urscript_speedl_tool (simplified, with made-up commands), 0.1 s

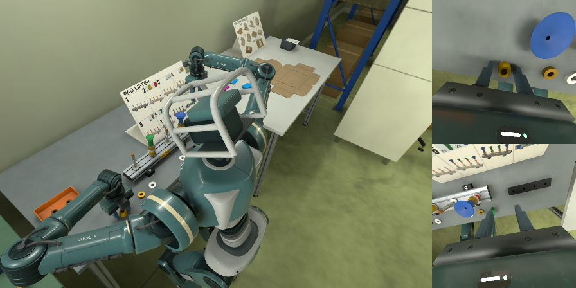R -48 693 1014, 0 100 0, 57 0 82, 46. L -305 893 488, 0 100 0, 58 0 82, 44. Base. Camera 1734, 5 71 70, 100 -7 0

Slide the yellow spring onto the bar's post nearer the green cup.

right: speedl(in_tool([0.000, 0.000, 0.000, 0.00, 0.00, 0.00]), a=5)
right: rq_move(149)
left: speedl(in_tool([0.000, 0.000, 0.000, 0.00, 0.00, 0.00]), a=5)
left: rq_move(245)
set_base([0.000, 0.000, 0.00])
